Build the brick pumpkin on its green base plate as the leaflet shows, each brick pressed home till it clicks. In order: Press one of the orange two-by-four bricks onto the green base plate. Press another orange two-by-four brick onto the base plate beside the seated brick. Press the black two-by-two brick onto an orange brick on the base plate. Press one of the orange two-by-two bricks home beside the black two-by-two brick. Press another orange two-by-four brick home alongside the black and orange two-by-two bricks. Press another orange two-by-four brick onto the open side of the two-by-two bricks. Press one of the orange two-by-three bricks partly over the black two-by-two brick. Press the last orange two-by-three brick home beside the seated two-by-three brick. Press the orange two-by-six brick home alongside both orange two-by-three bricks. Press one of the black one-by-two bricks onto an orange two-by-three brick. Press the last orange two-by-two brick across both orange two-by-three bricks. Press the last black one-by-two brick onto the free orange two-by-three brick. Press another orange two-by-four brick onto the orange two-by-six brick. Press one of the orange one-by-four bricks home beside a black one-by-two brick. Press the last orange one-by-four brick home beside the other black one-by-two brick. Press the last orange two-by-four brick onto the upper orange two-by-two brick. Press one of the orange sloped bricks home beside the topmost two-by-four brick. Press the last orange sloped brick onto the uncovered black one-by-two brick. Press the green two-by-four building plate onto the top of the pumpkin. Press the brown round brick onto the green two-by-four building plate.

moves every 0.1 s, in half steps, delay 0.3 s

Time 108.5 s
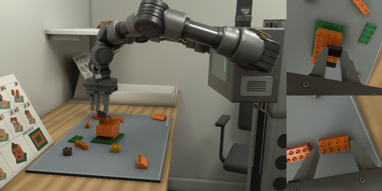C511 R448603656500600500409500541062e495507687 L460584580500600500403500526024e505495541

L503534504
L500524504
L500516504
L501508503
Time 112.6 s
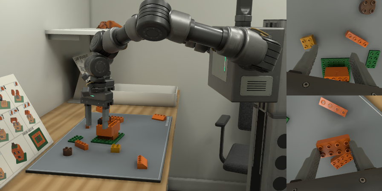C511 R456592631500600500438500578057e494503676 L458592552500600500414500551061e507497521

R535488388498562499500e518494405 L497510437500516500500
R535496388500564500500e523502400 L496504461497510501500
R534502399500558500500e524506405
R529504414500550500500 L499500497500502500500
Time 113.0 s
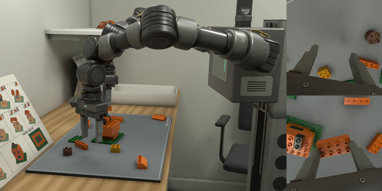C511 R463584607500600500481500598057e498497653 L457596528500600501427500569061e511503506

R519502440498534499500
R510502465498520499500
R502500486499510502500
R503500495
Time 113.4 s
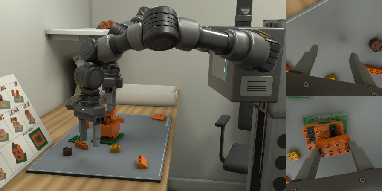C511 R469584589500600501516499599057e501498639 L457596525500600500430500571061e511503505

R502500501500500500500
hold
hold
R500516500
